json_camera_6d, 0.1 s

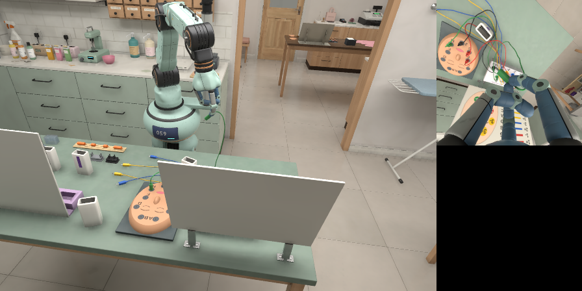R -26 -117 952, 12 85 52, 98 -3 -18, 14, tips 0 28 101, 7 3 143, -8 3 144. Base. Camera 755, 4 -84 -54
{"arm": {"position": [-0.026, -0.117, 0.952], "rotation": [0.141, -0.530, 0.836, 0.983, -0.027, -0.182], "gripper": 0.014, "thumb": [0.000, 0.028, 0.101], "index": [0.007, 0.003, 0.143], "middle": [-0.008, 0.003, 0.144]}, "base": [0.000, 0.000, 0.000]}

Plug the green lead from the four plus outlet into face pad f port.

{"arm": {"position": [-0.024, -0.073, 0.907], "rotation": [0.141, -0.525, 0.839, 0.963, -0.123, -0.238], "gripper": 0.000, "thumb": [0.000, 0.028, 0.102], "index": [-0.003, 0.003, 0.138], "middle": [0.002, 0.002, 0.139]}, "base": [0.000, 0.000, 0.000]}
